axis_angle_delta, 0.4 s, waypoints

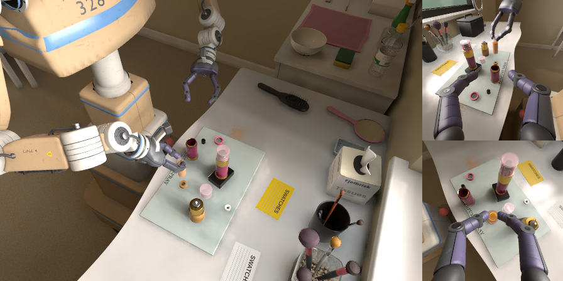R 385 -171 156, 34 51 -79, 84 -55 1, 12, tips 0 -14 146, 0 15 146. L 323 55 171, 31 -89 -34, -94 -33 0, 55, tips 0 37 146, 0 -35 147. Base. Camera 671 -538 839, -28 54 -79, 88 47 1

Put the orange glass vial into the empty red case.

right position: -2.9 10.4 3.2; rotation: 0.01 0.01 1.00 20.5; gripper: 0.0; thumb: 0.0 1.2 -0.5; index: 0.0 -1.9 -0.8
left position: 0.0 0.0 0.0; gripper: 5.6; thumb: 0.0 0.0 0.0; index: 0.0 0.0 0.0
base: 0.0 0.0 0.0
